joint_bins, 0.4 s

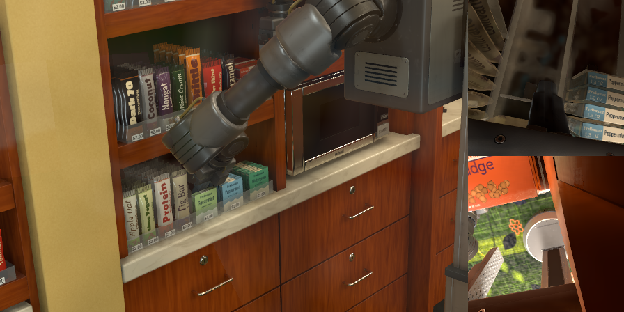R joints 129 -3 -139 103 -34 29 -167, 503 -62 1198, 0 0 -100, 0 -100 0, 110. L joints 44 24 -71 84 -32 -60 100, 610 144 903, 59 0 -81, 0 -100 0, 0. Torso joints 922. Camera -757 1317 1627, 68 -65 -33, -70 -71 -4

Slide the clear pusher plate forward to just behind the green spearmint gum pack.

128 128 128 128 128 128 128 255 124 125 145 126 101 127 136 1 128
